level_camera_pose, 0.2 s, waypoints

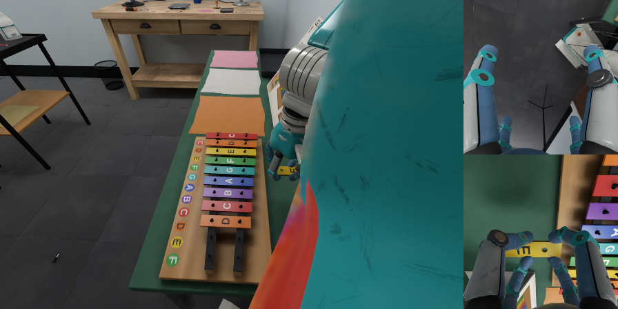R 115 336 288, 1 100 1, -68 0 74, 31, tips 0 -22 122, 22 0 122, 0 22 121, -22 0 121. L -490 -86 -112, 1 100 0, 50 -1 87, 126, tips 0 73 123, 73 0 123, 0 -73 123, -73 0 123. Base. Head -60 45. Camera 422, 0 71 71, 100 0 0
R529584322501600501432500574031t500500500i500500500m500500500r500500500 L378478222501600500550499587126t500500500i500500500m500500500r500500500 B500500500 E500500

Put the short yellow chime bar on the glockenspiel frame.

R520584317501600501432499574016t499517491i479496490m496480490r524496487
